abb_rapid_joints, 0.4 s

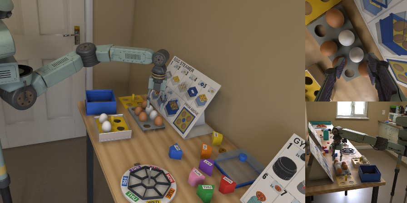R joints -18 109 91 70 71 96 -103, 803 -195 95, -1 -1 -100, 77 -64 0, 50. Torso joints 618. Base. Camera 78 -1104 716, 55 70 -46, 82 -57 11
MoveAbsJ [-17.7,108.9,90.7,69.5,71.4,95.9,-102.9], vmax, fine, tool0;
g_MoveTo 50.3;
Set_torso [618.4];
Set_base [0.0,0.0,0.0];

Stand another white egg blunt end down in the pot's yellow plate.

MoveAbsJ [-17.8,108.4,91.1,70.3,72.0,94.9,-103.2], vmax, fine, tool0;
